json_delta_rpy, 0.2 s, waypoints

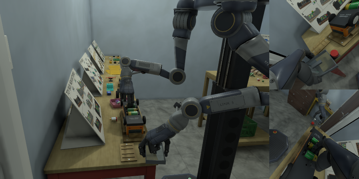R 385 -116 97, 0 0 -100, 0 100 0, 25, tips 14 25 124, 24 65 125, 6 65 126, -10 42 56, -22 42 51. L 323 243 46, 0 0 -100, -98 18 0, 68, tips 15 -6 124, 23 -88 126, 6 -88 125, -10 -43 56, -22 -42 51. Base. Camera 496 844 530, -13 -93 -34, -99 13 2

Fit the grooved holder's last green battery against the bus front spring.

{"right": {"position": {"x": 1.2, "y": 11.7, "z": 28.0}, "rotation": {"roll": 5.4, "pitch": 0.0, "yaw": 0.0}, "grip": 0.30, "thumb": {"thumb_x": 0.2, "thumb_y": -1.4, "thumb_z": 0.0}, "index": {"index_x": -0.1, "index_y": 3.0, "index_z": 0.0}, "middle": {"middle_x": 0.1, "middle_y": 2.9, "middle_z": -0.1}, "ring": {"ring_x": 0.0, "ring_y": -1.0, "ring_z": 4.0}, "little": {"little_x": 0.0, "little_y": -1.0, "little_z": 3.0}}, "left": {"position": {"x": 0.1, "y": -0.1, "z": 0.4}, "grip": 0.56, "thumb": {"thumb_x": 4.1, "thumb_y": -49.0, "thumb_z": -13.0}, "index": {"index_x": -1.7, "index_y": 25.6, "index_z": -3.2}, "middle": {"middle_x": 0.1, "middle_y": 24.7, "middle_z": -5.7}, "ring": {"ring_x": -0.3, "ring_y": 0.5, "ring_z": -0.1}, "little": {"little_x": 0.4, "little_y": 0.0, "little_z": -0.1}}, "base": {"forward": 0.1, "left": 0.1, "turn_left": 0.0}}
